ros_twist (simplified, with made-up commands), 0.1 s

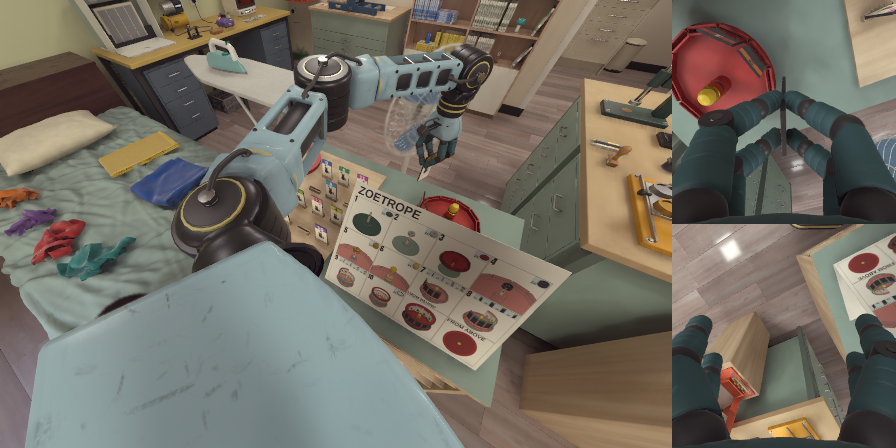R 418 -215 355, 0 0 -100, 0 100 0, 112, tips 19 -66 131, 19 66 131, -19 66 131, -19 -66 131. L 580 364 223, -1 0 -100, -5 100 0, 0, tips 18 6 131, 19 -8 131, -19 -7 131, -19 8 130. Base. Head 59 54. Camera 93 63 624, 30 50 -81, 85 -52 0

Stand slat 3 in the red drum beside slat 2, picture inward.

right_twist: {linear: {x: 0.000, y: 0.000, z: 0.000}, angular: {x: 0.00, y: 0.00, z: 0.00}}
right_gripper: {position: 0.112}
right_thumb: {thumb_x: 0.000, thumb_y: 0.000, thumb_z: 0.000}
right_index: {index_x: 0.000, index_y: 0.000, index_z: 0.000}
right_middle: {middle_x: 0.000, middle_y: 0.000, middle_z: 0.000}
right_ring: {ring_x: 0.000, ring_y: 0.000, ring_z: 0.000}
left_twist: {linear: {x: 0.012, y: -0.014, z: -0.113}, angular: {x: 0.04, y: 0.05, z: 0.13}}
left_gripper: {position: 0.001}
left_thumb: {thumb_x: 0.000, thumb_y: 0.000, thumb_z: 0.000}
left_index: {index_x: 0.000, index_y: 0.000, index_z: 0.000}
left_middle: {middle_x: 0.000, middle_y: 0.000, middle_z: 0.000}
left_ring: {ring_x: 0.000, ring_y: 0.000, ring_z: 0.000}
cmd_vel: {linear: {x: 0.000, y: 0.000}, angular: {z: 0.00}}
head: {pan: 0.00, tilt: 0.00}
